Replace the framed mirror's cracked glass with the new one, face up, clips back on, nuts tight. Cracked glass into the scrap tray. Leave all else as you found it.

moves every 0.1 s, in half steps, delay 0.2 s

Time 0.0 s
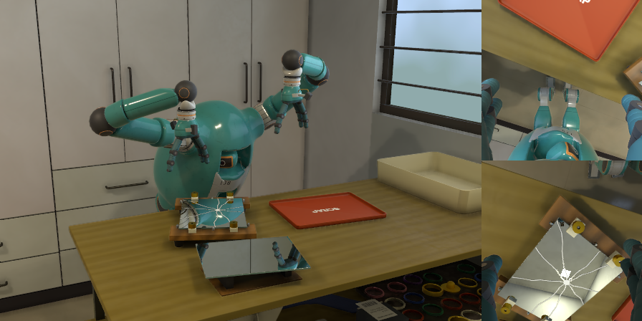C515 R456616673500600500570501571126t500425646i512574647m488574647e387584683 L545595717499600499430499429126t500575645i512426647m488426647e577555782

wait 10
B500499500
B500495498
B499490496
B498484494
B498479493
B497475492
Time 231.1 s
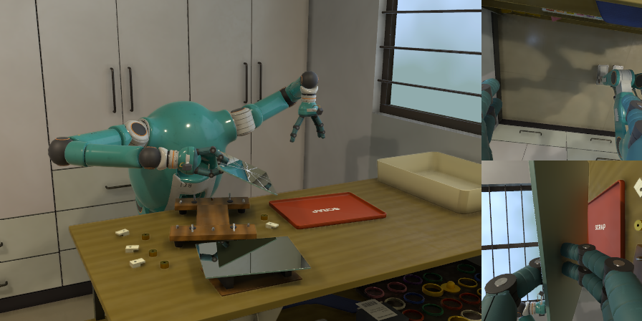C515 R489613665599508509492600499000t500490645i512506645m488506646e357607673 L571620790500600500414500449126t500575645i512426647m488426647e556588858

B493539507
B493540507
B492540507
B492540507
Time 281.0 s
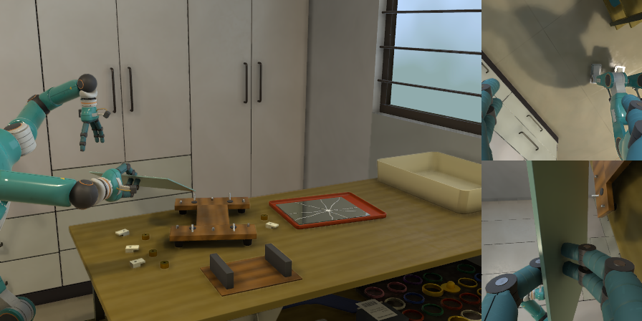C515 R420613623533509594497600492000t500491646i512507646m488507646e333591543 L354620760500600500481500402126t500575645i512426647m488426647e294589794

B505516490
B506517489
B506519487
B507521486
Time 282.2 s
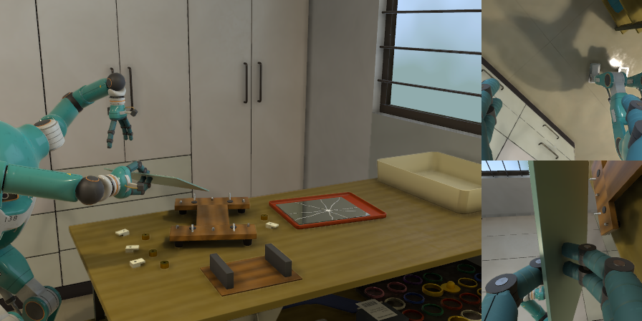C515 R429613628544509589496600492000t500491645i512507646m488507646e332591559 L380620773500600500470500405126t500575645i512426647m488426647e324589813

B511534478
B512535477
B512535476
B512536476
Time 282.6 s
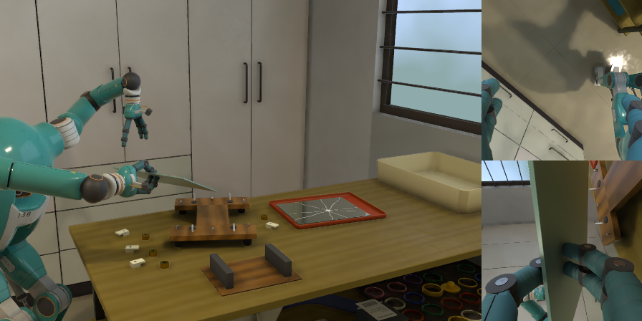C515 R434613630550509586496600493000t500491645i512507646m488507646e333591568 L394620778500600500464500407126t500575645i512426647m488426647e341589822

B513537475
B513538475
B513539475
B514540474
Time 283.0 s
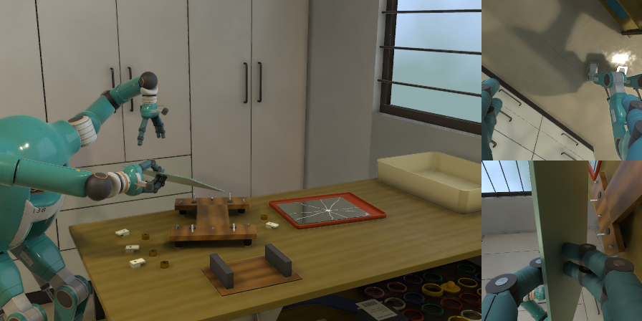C515 R439613632556509583495600493000t500491645i512507646m488507646e334591577 L411620782500600500457500410126t500575645i512426647m488426647e361589830

B514540473
B514540473
B514540473
B514541473
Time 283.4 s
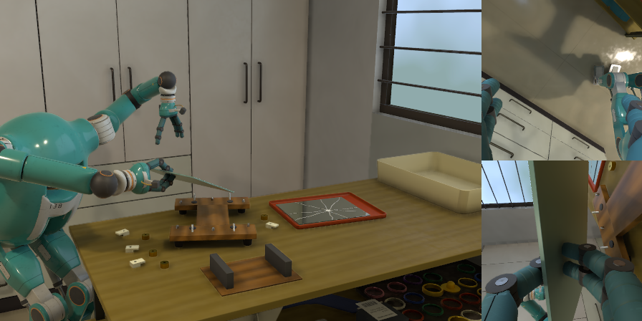C515 R446613634562509578495600493000t500491645i512507646m488507646e337591588 L429620786500600500450500413126t500575645i512426647m488426647e383589838

B514541473
B514540473
B514541472
B514540473
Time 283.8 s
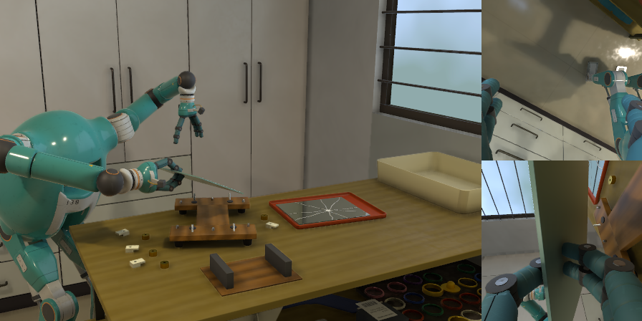C515 R453613636568509573494600494000t500491645i512507646m488507646e340591598 L448620788500600500443500418126t500575645i512426647m488426647e407589844

B514541473
B514540474
B513540474
B513539474
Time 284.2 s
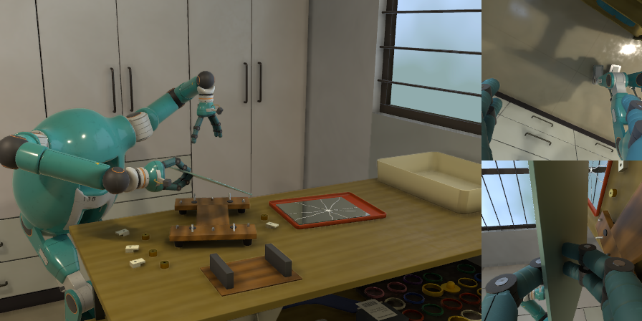C515 R459613637574509567494600494000t500491645i512507646m488507646e344591608 L467620789500600500436500423126t500575645i512426647m488426647e431589848

B513538474
Rt500533475m500481492 B514538474
B513537475
B512537476
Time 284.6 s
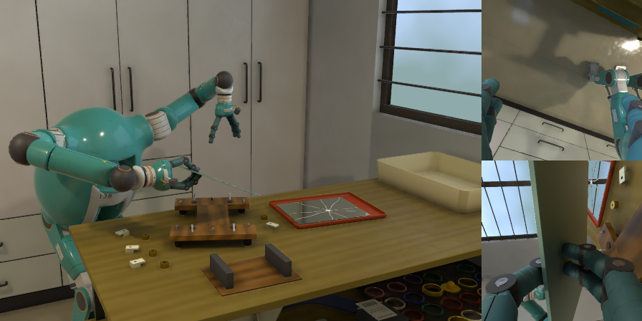C515 R466613637579509561493600495000t500491645i512507646m488507646e348591618 L486620788500600500431500428126t500575645i512426647m488426647e454589849

B512536477
B512534478
B512533478
B511532478
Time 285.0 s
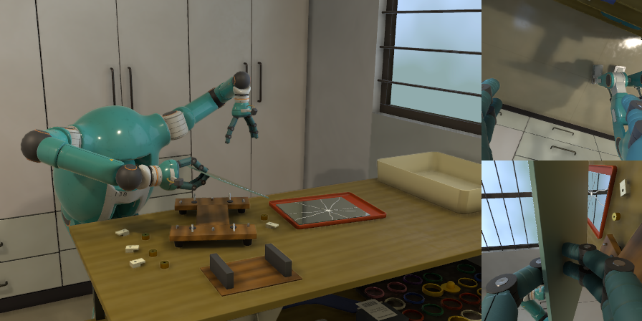C515 R472613637583509555493600495000t500491645i512507646m488507646e354591626 L503620786500600500426500433126t500575645i512426647m488426647e476589850

B510531479
B510530480
B509528482
B509527482
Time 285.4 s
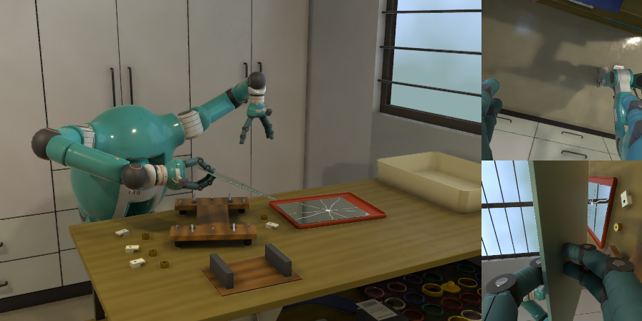C515 R477613636587509549492600496000t500491645i512507646m488507646e358591633 L518620783500600500421500438126t500575645i512426647m488426647e495589848

B509526483
B508524484
B507523485
B507521486
